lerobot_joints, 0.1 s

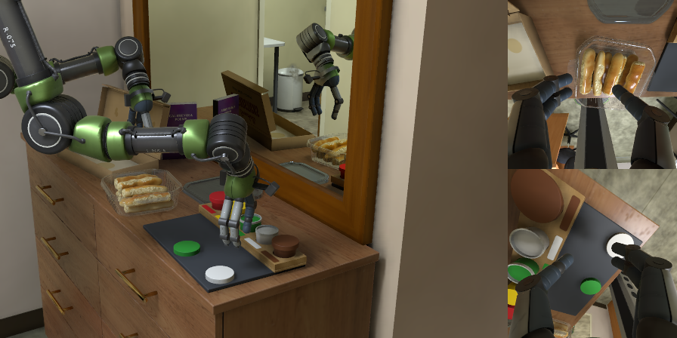R joints 47 12 83 37 -85 105, 449 -528 987, -3 -1 -100, -89 -46 3, 55, tips 0 -37 145, 12 36 147, -12 36 147. L joints -22 14 90 41 -93 107, 505 -33 1051, -1 -4 -100, -19 -98 4, 58, tips 0 38 146, 12 -37 146, -12 -37 147. Torso joints 840. Base. Camera -336 -1530 1588, 60 73 -34, 78 -63 2
{"right_j1.pos": 47.3, "right_j2.pos": 11.5, "right_j3.pos": 83.5, "right_j4.pos": 37.0, "right_j5.pos": -84.7, "right_j6.pos": 104.9, "right_grip.pos": 44, "right_thumb_x.pos": 0.0, "right_thumb_y.pos": -36.8, "right_thumb_z.pos": 145.3, "right_index_x.pos": 11.5, "right_index_y.pos": 35.7, "right_index_z.pos": 146.5, "right_middle_x.pos": -11.5, "right_middle_y.pos": 35.6, "right_middle_z.pos": 146.6, "left_j1.pos": -21.8, "left_j2.pos": 14.2, "left_j3.pos": 89.7, "left_j4.pos": 41.1, "left_j5.pos": -92.9, "left_j6.pos": 107.4, "left_grip.pos": 46, "left_thumb_x.pos": 0.0, "left_thumb_y.pos": 38.2, "left_thumb_z.pos": 145.6, "left_index_x.pos": 11.5, "left_index_y.pos": -36.6, "left_index_z.pos": 146.5, "left_middle_x.pos": -11.5, "left_middle_y.pos": -37.3, "left_middle_z.pos": 146.9, "t1.pos": 840.0, "forward.pos": 0.0, "left.pos": 0.0, "turn_left.pos": 0.0}

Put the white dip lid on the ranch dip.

{"right_j1.pos": 52.1, "right_j2.pos": 8.4, "right_j3.pos": 86.0, "right_j4.pos": 37.7, "right_j5.pos": -87.1, "right_j6.pos": 100.6, "right_grip.pos": 52, "right_thumb_x.pos": 0.0, "right_thumb_y.pos": -41.9, "right_thumb_z.pos": 145.2, "right_index_x.pos": 11.5, "right_index_y.pos": 41.0, "right_index_z.pos": 146.4, "right_middle_x.pos": -11.5, "right_middle_y.pos": 41.0, "right_middle_z.pos": 146.5, "left_j1.pos": -21.8, "left_j2.pos": 14.1, "left_j3.pos": 89.9, "left_j4.pos": 41.1, "left_j5.pos": -92.9, "left_j6.pos": 107.4, "left_grip.pos": 46, "left_thumb_x.pos": 0.0, "left_thumb_y.pos": 38.8, "left_thumb_z.pos": 145.6, "left_index_x.pos": 11.5, "left_index_y.pos": -36.6, "left_index_z.pos": 146.5, "left_middle_x.pos": -11.5, "left_middle_y.pos": -37.9, "left_middle_z.pos": 146.8, "t1.pos": 840.0, "forward.pos": 0.0, "left.pos": 0.1, "turn_left.pos": 0.0}
